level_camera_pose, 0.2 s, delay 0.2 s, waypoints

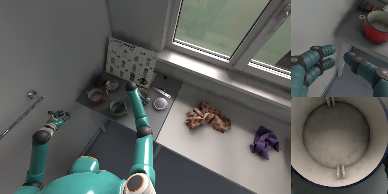R -19 968 593, 20 95 24, 79 -1 -61, 126, tips 0 -75 145, 12 73 146, -12 73 147. L -494 868 410, -1 56 83, 100 -2 2, 12, tips 0 15 145, 12 -14 146, -12 -14 146. Base. Camera 997, 3 85 53, 100 -4 0
R495742398520595524579499439126t500500500i500500500m500500500 L377717353499556583600498502012t500500500i500500500m500500500 B500500500

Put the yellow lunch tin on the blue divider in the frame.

R497742400519595524580500440126t500503500i500497500m500498500 Lt500499500 B500500501
